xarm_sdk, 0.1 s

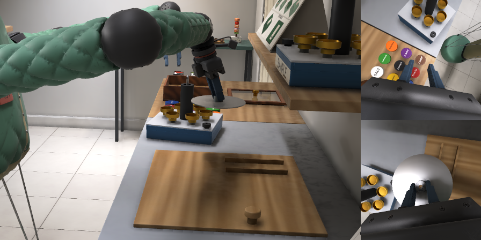R 741 90 194, 32 13 -94, 38 -92 0, 26. L 571 600 197, 12 -47 -88, -97 -25 1, 37. Base. Camera 712 -1442 547, -5 96 -27, 100 6 3
right.set_servo_cartesian([741.0, 89.9, 193.8, 179.9, -20.4, 22.7])
right.set_gripper_position(197)
left.set_servo_cartesian([570.8, 599.6, 197.1, 179.5, -28.7, -75.2])
left.set_gripper_position(283)
base.move(0.0, 0.0, 0.0)

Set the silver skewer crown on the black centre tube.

right.set_servo_cartesian([720.0, 139.4, 212.2, 180.0, -20.5, 22.7])
right.set_gripper_position(121)
left.set_servo_cartesian([571.1, 599.4, 197.4, 179.6, -28.7, -75.2])
